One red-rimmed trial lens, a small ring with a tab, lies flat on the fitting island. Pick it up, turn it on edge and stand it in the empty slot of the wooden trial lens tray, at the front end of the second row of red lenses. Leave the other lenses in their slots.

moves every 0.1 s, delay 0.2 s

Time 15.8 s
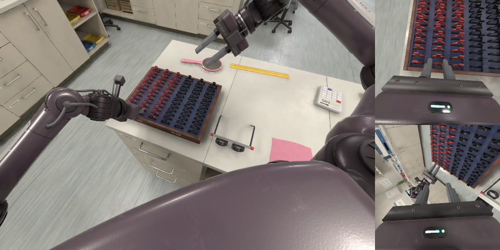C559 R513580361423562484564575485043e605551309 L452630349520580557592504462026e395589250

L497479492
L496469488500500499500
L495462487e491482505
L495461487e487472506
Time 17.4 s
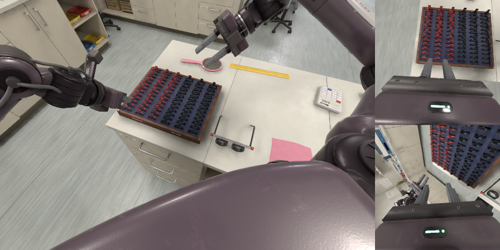C559 R513580361423562484564575485043e606552309 L449603341520580557592504462026e385570251

hold
hold
hold
hold
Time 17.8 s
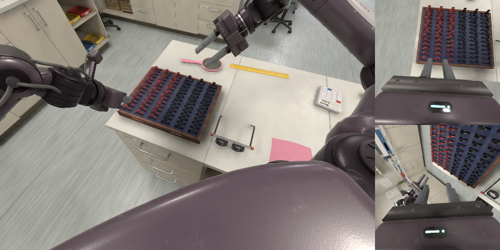C559 R513580361423562484564575485043e606552309 L449603341520580557592504461026e385570251

done
